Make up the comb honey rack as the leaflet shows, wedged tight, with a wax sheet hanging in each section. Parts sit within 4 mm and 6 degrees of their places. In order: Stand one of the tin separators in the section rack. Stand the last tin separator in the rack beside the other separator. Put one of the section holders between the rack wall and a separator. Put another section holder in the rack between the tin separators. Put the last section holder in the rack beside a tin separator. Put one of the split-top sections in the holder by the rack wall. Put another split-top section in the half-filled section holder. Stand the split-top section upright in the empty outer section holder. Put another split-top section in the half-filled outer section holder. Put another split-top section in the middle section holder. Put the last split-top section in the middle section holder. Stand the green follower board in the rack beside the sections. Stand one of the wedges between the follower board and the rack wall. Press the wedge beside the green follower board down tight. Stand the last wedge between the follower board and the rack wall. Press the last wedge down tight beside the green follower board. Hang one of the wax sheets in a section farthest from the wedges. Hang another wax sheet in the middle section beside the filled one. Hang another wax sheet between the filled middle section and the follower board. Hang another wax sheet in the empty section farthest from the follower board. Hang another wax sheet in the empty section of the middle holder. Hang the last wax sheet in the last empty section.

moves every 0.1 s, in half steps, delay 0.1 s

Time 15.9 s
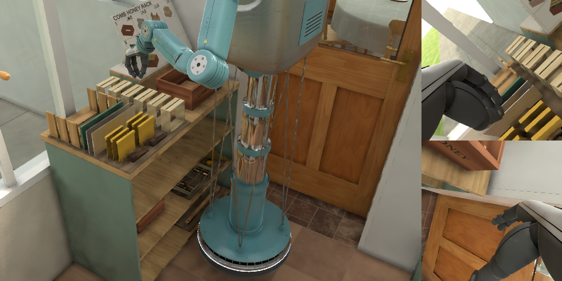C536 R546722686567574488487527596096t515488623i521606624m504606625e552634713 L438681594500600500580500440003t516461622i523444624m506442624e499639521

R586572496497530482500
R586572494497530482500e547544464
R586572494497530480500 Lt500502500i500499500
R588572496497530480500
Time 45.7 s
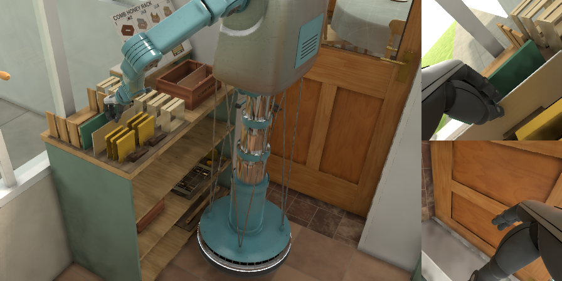C536 R583773683572552454537527589096t515488623i521606624m504606625e563672693 L411731597492600505586510449000t515460624i524447626m506446625e452633533

Lt501487495
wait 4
L500496500
L500478500
L500452500
L500426500
L500406502
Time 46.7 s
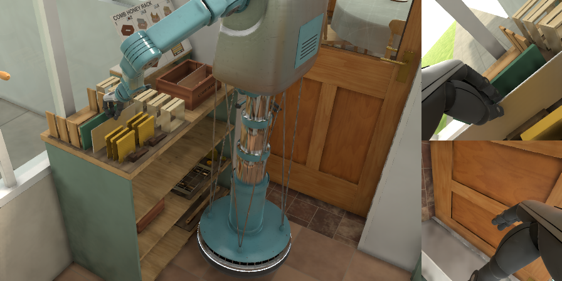C536 R583773683572552454537527589096t515488623i521606624m504606625e563672693 L411726597492599505586510449000t515460624i524447626m506446625e451630531

L506396511
L514402526
L531428554
L543456578e477506534
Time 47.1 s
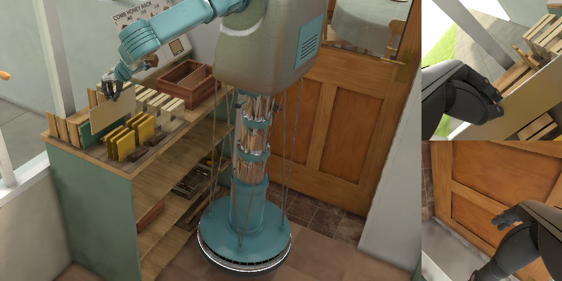C536 R583773683572552454537527589096t515488623i521606624m504606625e563672693 L412706599491599505586510449000t515460624i524447626m506446625e452619525

L550480593498500500500
L552492597496500501500
L555498598
L555496598
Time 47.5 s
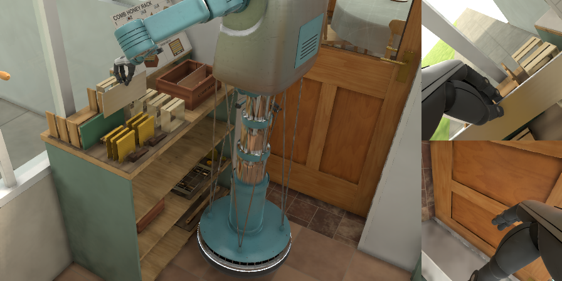C536 R583773683572552454537527589096t515488623i521606624m504606625e563672693 L422700617491600504586510449000t515460624i524447626m506446625e446624536

L554496596498500498500e479536595
L554496596e484532600
L552496597498502500500e493532603
L554496596e501532605
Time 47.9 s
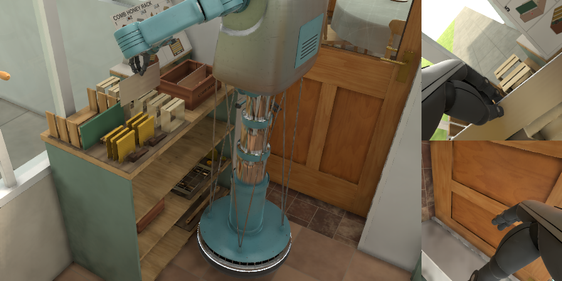C536 R583773683572552454537527589096t515488623i521606624m504606625e563672693 L434699638492600502586508449000t515460624i524447626m506446625e442633555

L554496596498500500500e509528606
L552494597498500500500e518524607
L554496596e524520606
L554496596498500500500e531516604
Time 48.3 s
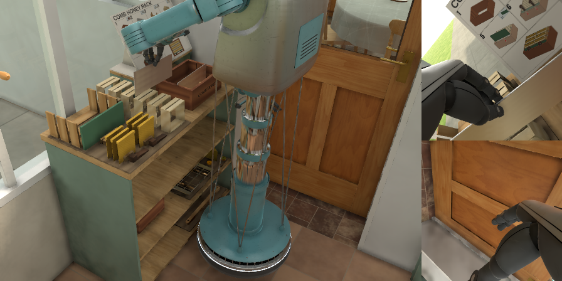C536 R583773683572552454537527589096t515488623i521606624m504606625e563672693 L445699659492600501585507449000t515460624i524447626m506446625e444639578

L554496596e539510603
L554494596498500500500e547506600
L554496594e552502597
L554496594e560498593
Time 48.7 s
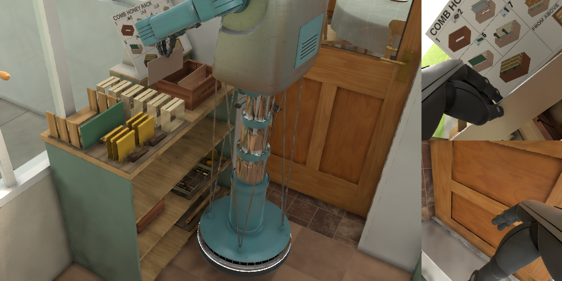C536 R583773683572552454537527589096t515488623i521606624m504606625e563672693 L457698680492600499586506449000t515460624i524447626m506446625e452641601

L552502595500502500500e570496590
L550510591e575494583
L540518572500500500500
L529522550500500500500
